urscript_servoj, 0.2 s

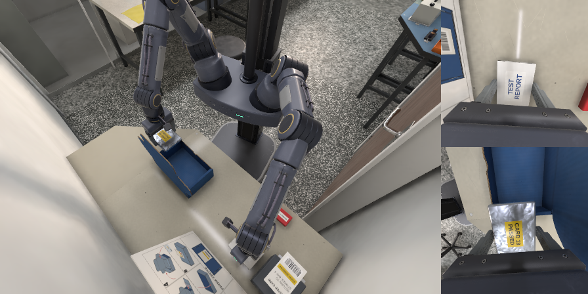R joints -32 41 -32 106 -1 40 -69, 449 -158 107, 0 -1 -100, 97 -24 0, 89. L joints 17 70 9 42 -30 66 -109, 653 336 14, 0 0 -100, -96 29 0, 74. Torso joints 517. Base. Camera 767 327 839, -45 -29 -85, -51 86 -3
servoj([-0.5584, 0.7085, -0.5507, 1.8484, -0.0090, 0.7044, -1.2046]) # right
rq_move(48) # right
servoj([0.2910, 1.2261, 0.1537, 0.7267, -0.5289, 1.1570, -1.9048]) # left
rq_move(85) # left
set_torso([0.517])
set_base([0.000, 0.000, 0.0000])

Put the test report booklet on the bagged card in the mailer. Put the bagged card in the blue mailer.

servoj([-0.6247, 0.7997, -0.5188, 1.7412, 0.0363, 0.7521, -1.1183]) # right
rq_move(70) # right
servoj([0.2928, 1.2285, 0.1539, 0.7271, -0.5292, 1.1533, -1.9063]) # left
rq_move(93) # left
set_base([0.000, 0.000, -0.0004])
